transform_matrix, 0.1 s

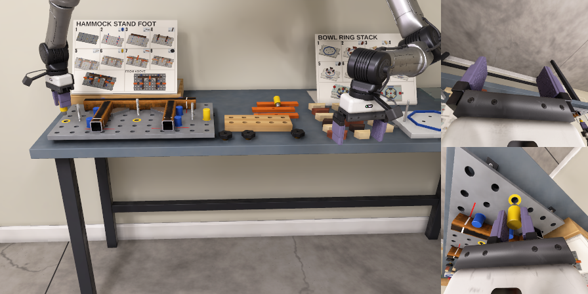R -167 -725 105, 0 0 -100, -80 -59 0, 24. L 446 50 180, 0 0 -100, 0 -100 0, 94. Base. Camera 1278 -462 593, -88 18 -44, 20 98 0
right matrix: 0.594 -0.805 -0.001 -0.167 -0.805 -0.594 0.000 -0.725 -0.001 0.001 -1.000 0.105; gripper: 0.024
left matrix: 1.000 0.000 -0.001 0.446 0.000 -1.000 0.000 0.050 -0.001 0.000 -1.000 0.180; gripper: 0.094
base: 0.000 0.000 0.000

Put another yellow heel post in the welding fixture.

right matrix: 0.589 -0.808 0.000 -0.166 -0.808 -0.589 -0.006 -0.726 0.005 0.003 -1.000 0.091; gripper: 0.000
left matrix: 1.000 0.000 0.000 0.446 0.000 -1.000 0.000 0.050 0.000 0.000 -1.000 0.180
